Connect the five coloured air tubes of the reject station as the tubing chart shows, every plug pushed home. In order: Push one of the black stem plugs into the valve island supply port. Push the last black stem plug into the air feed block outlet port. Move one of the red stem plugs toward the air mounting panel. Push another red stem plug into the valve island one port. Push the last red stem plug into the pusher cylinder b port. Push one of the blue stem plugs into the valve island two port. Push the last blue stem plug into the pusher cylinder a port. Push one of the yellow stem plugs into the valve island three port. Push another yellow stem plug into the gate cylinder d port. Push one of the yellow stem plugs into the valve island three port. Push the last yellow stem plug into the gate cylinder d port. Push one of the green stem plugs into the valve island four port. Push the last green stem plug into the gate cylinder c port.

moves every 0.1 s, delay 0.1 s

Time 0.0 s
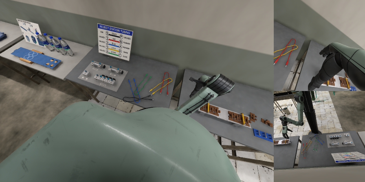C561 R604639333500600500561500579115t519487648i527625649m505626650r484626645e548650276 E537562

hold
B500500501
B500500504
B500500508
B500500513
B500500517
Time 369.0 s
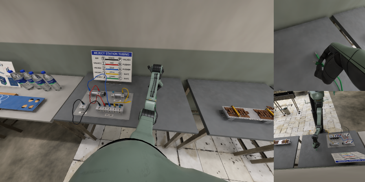C548 R536656404456590495582543538000t523542628i525566631m508554575r487552567e517633318 E485548

R497484485508466501500
R501484485509466500500
R503485485509466499500
R506487484510467498500
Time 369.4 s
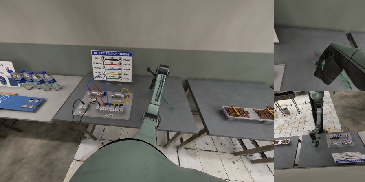C548 R535649397462591484550535579000t523542628i525566631m508554575r487552567e521637313 E485548

R509488483511467497500
R512488482512467497500
R514491481513468497500
R515495478515469496500
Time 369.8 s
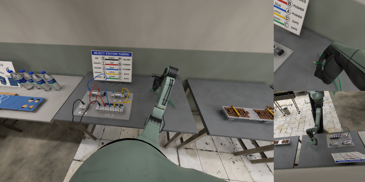C548 R539643390476596484504517598000t523542628i525566631m508554575r487552567e527639309 E485548

R514499473516470495500
R511503466517470495500
R508509459519471494500
R503513452520474494500
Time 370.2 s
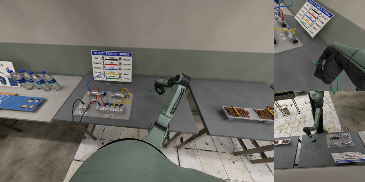C548 R545643378488599501458494591000t523542628i525566631m508554575r487552567e533644298 E485548

R496516445521476494500
R488517443521478494500
R480516444519482494500
R474513447518484495500
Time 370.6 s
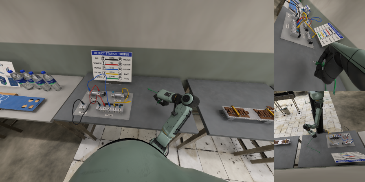C548 R543649356494595531427475563000t523542628i525566631m508554575r487552567e527657276 E485548

R467509453518486495500
R461504460518487494500
R453500468519486493500
R442497479521485492500
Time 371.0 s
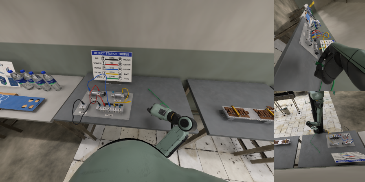C548 R529651336494582557413468537000t523542628i525566631m508554575r487552567e509665255 E485548

R439496492521485492500
R444498505517486493500
R450501515514487493500
R455504519512488494500
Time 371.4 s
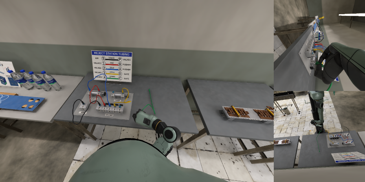C548 R504649333489562577404474507000t524542628i525566631m508554575r487552567e492666240 E485548

R458507521509490495500
R459508522508491495500
R459508521508491494500
R459509521507491494500
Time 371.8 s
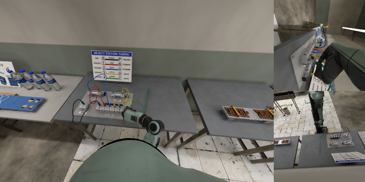C548 R484650343482551584402485489000t524542628i525566631m508554575r487552567e492666235 E485548

R461509526506492495500
R466510535505494497500
R476508534503497499500
R487506525
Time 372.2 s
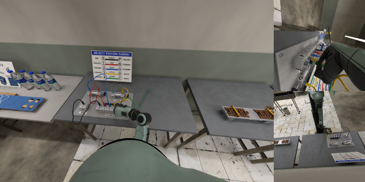C548 R467654355477545586403495477000t524542628i525566631m508554575r487552567e496666241 E485548

R494503514500499500500
R498501506t502524486i505477484
Rt502523488i505479486
Rt501519490i504482489m500501499r500501499
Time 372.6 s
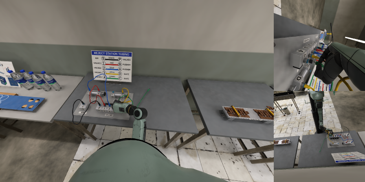C548 R463655362476544586403495475000t524542628i525566631m508554575r487552567e497666247 E485548

Rt501515493i503485492m500501498r499501498
R500502502500500499500t501512495i503488494m500501499
R499506506499498496500m500500501r499500500
R499508507498498495500r500500501
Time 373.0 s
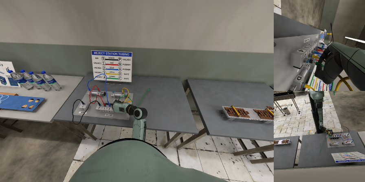C548 R463656363476544586403496475000t523542629i526566631m508555573r486552566e497666247 E485548

R499508504498498496500t502514492i498487492
R499506501t502513493i497489493
R500502500500500499500i498488493
Rm500499501
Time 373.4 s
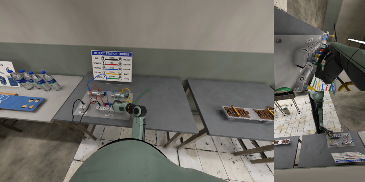C548 R463659364476547585404500472000t522542629i526566631m508555575r486552566e498666251 E485548

hold
hold
hold
R499500498
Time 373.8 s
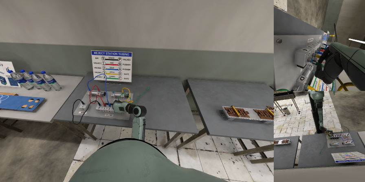C548 R463659364476548585404501473000t522542629i525566632m508554576r486552566e498666251 E485548

R498501497
R499502498
R500503500
R500504500
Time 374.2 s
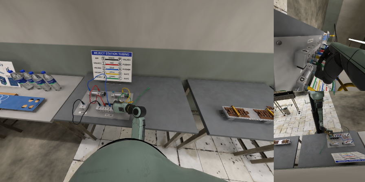C548 R462659364476548585404501473000t522542629i525566632m508554576r486552566e497666250 E485548

R500504499
R501503497498500501500
R503504494497501502500t502516492i503485491r500499501
Rt503518491i504483489
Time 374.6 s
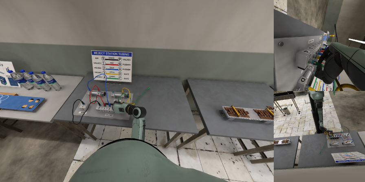C548 R462661363476548584404500473000t521542629i525566632m508554576r486552567e497666249 E485548

Rt504520489i504480487
R501501499499500500500t504523487i505478485
Rt505525485i506476483
Rt505526484i506475481
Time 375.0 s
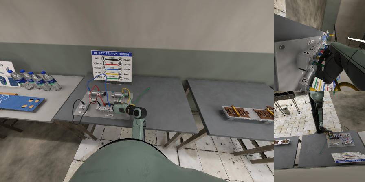C548 R463661362476549584404498474000t521542629i525566632m508554576r486552567e497666248 E485548

hold
R500502499
R501504498
R501506498
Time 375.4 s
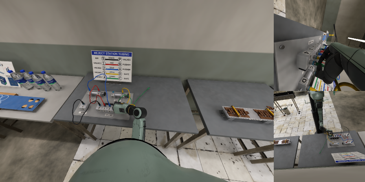C548 R463661362476549584404498474000t521542629i524566632m508554576r486552567e497666248 E485548

R501508499
R501512498
R501514499
R500515499
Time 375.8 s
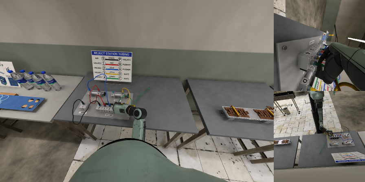C548 R463663362476548584404498474000t520543629i524566632m508554576r486551567e497666247 E485548

R500512499
R500512499
hold
R500510500
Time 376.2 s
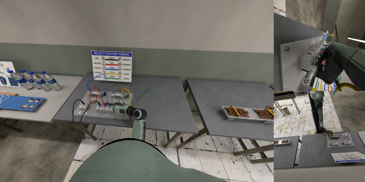C548 R463664362476548584404498474000t518543629i524566633m508554576r486551567e497666246 E485548

R500506500
R500501500
R500498500
R500495500
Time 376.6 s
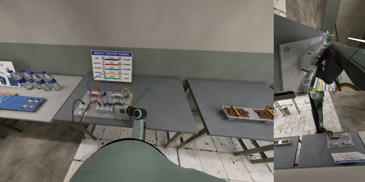C548 R463664362476549584404498474000t519543629i524566633m508554576r486551567e497666246 E485548

hold
hold
hold
R500499499t505523487i505478484m500500501r500500501
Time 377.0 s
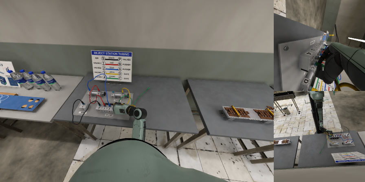C548 R463663362476549584404498474000t520542629i524566633m508554576r486551567e497666247 E485548

R500501499t503510494i502492492m500499506r501498506
R500500498t502496500i499507497m500500507r501499506
R500499497t502492501i499512498m500498510r501497509
R501498496t502491501i499512499m500500503r500498510
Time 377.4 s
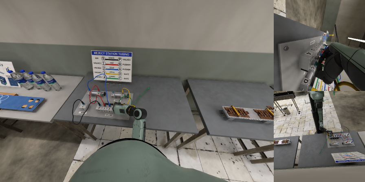C548 R463663362476549584404498474001t522541629i524569630m508553582r487550572e497666246 E485548

R501498495t500494500i499507501m500500503r500499510
R503496490498500499500t500499499i500501500m500501504
R505493484496500499500r500501504
R506490478493500498500i500499500r500501501
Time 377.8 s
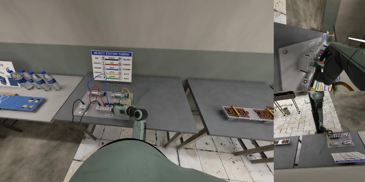C548 R464662358476551583404498474012t522534629i523578630m508553588r487548583e497666245 E485548

R508487473490500497500r500500497
R512485470488500496500
R516484470487500496500
R520486476489500497500r500500499
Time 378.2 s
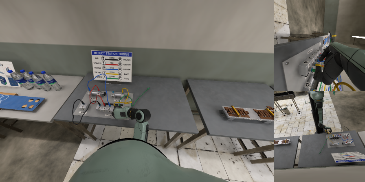C548 R469656345479564574403499474011t522535629i523578630m508553589r487548581e497666245 E485548

R521489482492500498500
R514493491495500499500
R504498497
hold
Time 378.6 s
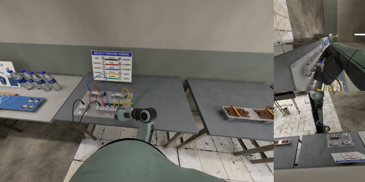C548 R476652338481571568403498474011t522535629i523578630m508553589r487549580e498666250 E485548

hold
hold
hold
hold
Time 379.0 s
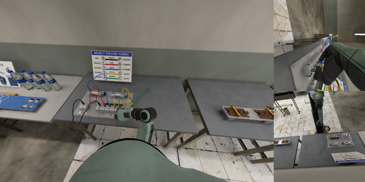C548 R476652338481572567403498474011t522535629i523578630m508553589r487549580e498666250 E485548

hold
hold
R500497500e500497501
R500490500e500490501
R500482500e500483502
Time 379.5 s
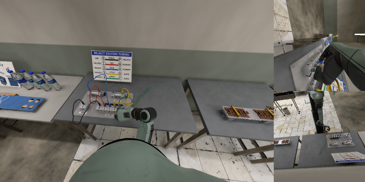C548 R476652338481572567403498474011t522535629i523578630m508553589r487549580e498667250 E485548

R500476500e501480504
R500476500e501480504
R500479500e500480502
R500481500e500480500
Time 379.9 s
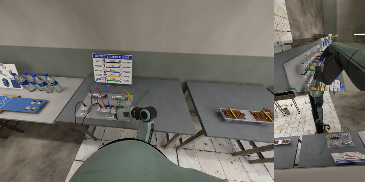C548 R476650338481572567403498474011t522535629i523578630m508553589r487549580e499667252 E485548

R500482500e500480499
R500485500e499480496
R500492500e498485494
hold
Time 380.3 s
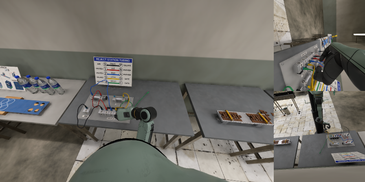C548 R476652338481572567403498474011t522535629i523578630m508553589r487549580e499667251 E485548

hold
hold
hold
R514500501497505501500
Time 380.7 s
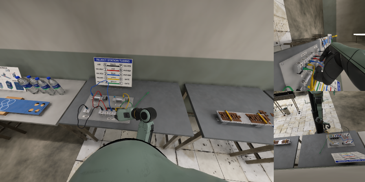C548 R476652338481572567403498474011t522535629i523578630m508553589r487549580e498666250 E485548

R529502502494511503500
R542504503492516505500
R550505502489519507500
R547507502486521507500
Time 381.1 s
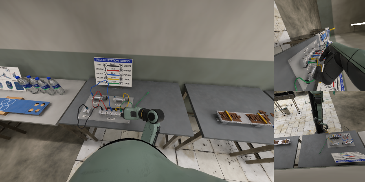C548 R490654339488577563401490493011t522535629i523578630m508553589r487549580e499666251 E485548

R539510503484521506500
R530511504483521505500
R524512505483521505500
R520512506483521505500
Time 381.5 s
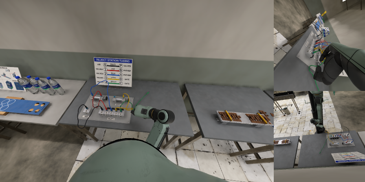C548 R507659339496589545405482527011t522535629i523578630m508553589r487549580e503666254 E485548

R517511507483521505500
R515511508483521505500
R514510508483521505500
R512509509484521504500
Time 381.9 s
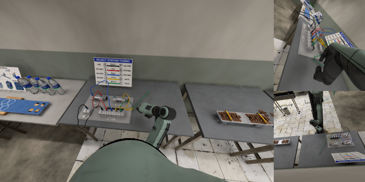C548 R515665341498598520421487560011t522535629i523578630m508553589r487549580e506665259 E485548

R510509510485521504500
R509509510486522504500
R508508511486523503500
R507507512487523503500
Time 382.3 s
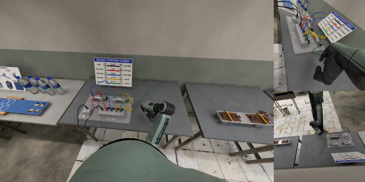C548 R519669345494600497447499585011t522535629i523578630m508553589r487549580e508664264 E485548

R507507513488523502500
R507507514488523502500
R505506514489524502500
R505505515490525501500
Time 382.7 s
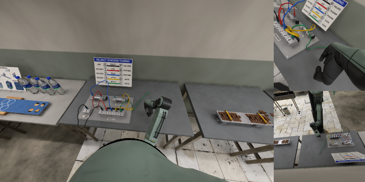C548 R522672350485597480480516597011t522535629i523578630m508553589r487549580e510663270 E485548

R505505516491525500500
R505505517492525500500
R504505517492525500500
R504505517493525499500
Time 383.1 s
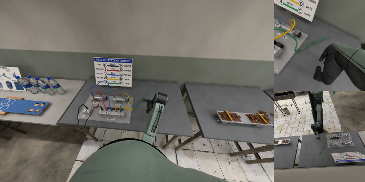C548 R524674357474593474517531594011t522535629i523578630m508553589r487549580e510661276 E485548

R505505517494526498500
R504505518495526498500
R504505518495526498500
R504505518496526497500
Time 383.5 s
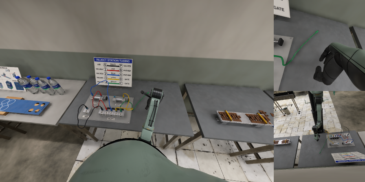C548 R526677365466591477553539576011t522535629i523578630m508553589r487549580e510659282 E485548

R504505518497526496500
R504505518498527496500
R504505518499527495500
R504506518500526495500
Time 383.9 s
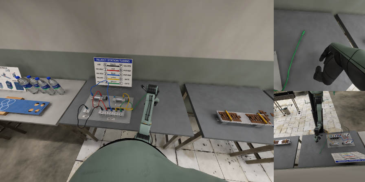C548 R528679374463592488580539545011t522535629i523578630m508553589r487549580e508656289 E485548

R503506518500526494500
R503506517500526493500
R502506517502526492500
R501508516503525492500
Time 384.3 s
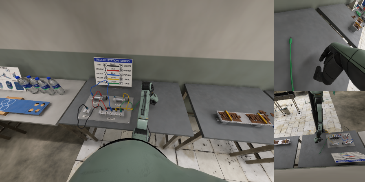C548 R529682382469595502595530509011t522535629i523578630m508553589r487549580e506653295 E485548

R500509515503525491500
R500509514503525490500
R498510513504524489500
R497509512506523488500
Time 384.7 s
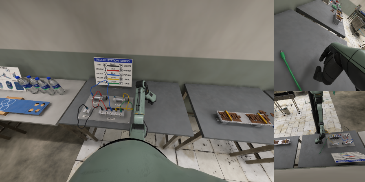C548 R530686389487598515595517472011t522535629i523578630m508553589r487549580e502649302 E485548

R497508511507523487500
R496505510508522486500
R495503508509520486500
R495501506508515488500
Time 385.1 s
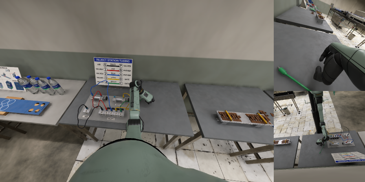C548 R530689395514596526582504443011t522535629i523578630m508553589r487549580e496645308 E485548

R497501504506510492500
R499500502503505496500
hold
hold
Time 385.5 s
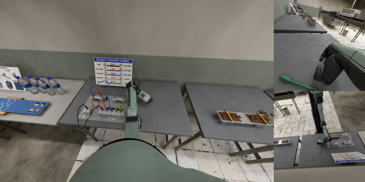C548 R530689396528591530574500432011t522535629i523578630m508553589r487549580e493642311 E485548

hold
B506500500
B518500500
B531500500
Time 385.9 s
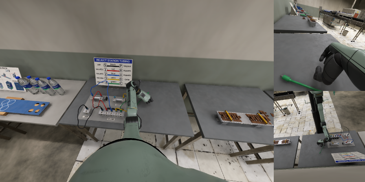C547 R529689397528591530574500432011t522535629i523578630m508553589r487549580e493642312 E485548

B539500500
B539500500
B532500500
B520500500
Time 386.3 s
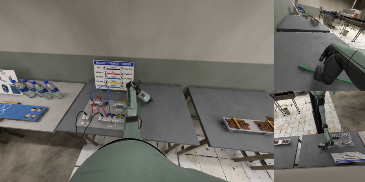C548 R530690395528591530574500433011t522535629i523578630m508553589r487549580e494642308 E485548

hold
hold
hold
hold
